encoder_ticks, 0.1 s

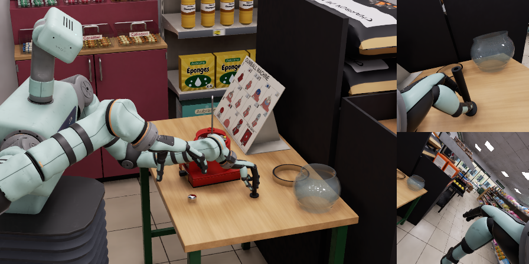R joints 47 105 -8 121 115 -73 58, 469 -308 411, 19 13 -97, 96 16 21, 81, tips 13 -10 103, 18 89 104, 3 90 105. L joints 34 18 1 83 22 -70 80, 653 284 39, 37 -34 -87, -74 -68 -5, 3, tips 12 -28 104, 13 -49 105, 5 -37 59. Torso joints 206. Base. Camera 590 -1439 1037, -7 90 -42, 100 7 0
2587,3241,1958,3420,3354,1221,2707,81,13,-10,103,18,89,104,3,90,105,2439,2252,2059,2988,2301,1249,2964,3,12,-28,104,13,-49,105,5,-37,59,206,0,0,2048

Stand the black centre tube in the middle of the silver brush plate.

2586,3242,1958,3420,3354,1222,2707,81,13,-10,103,18,89,104,3,90,105,2446,2253,2079,3033,2330,1186,2967,0,14,-40,100,15,-38,101,5,-37,57,206,0,0,2048
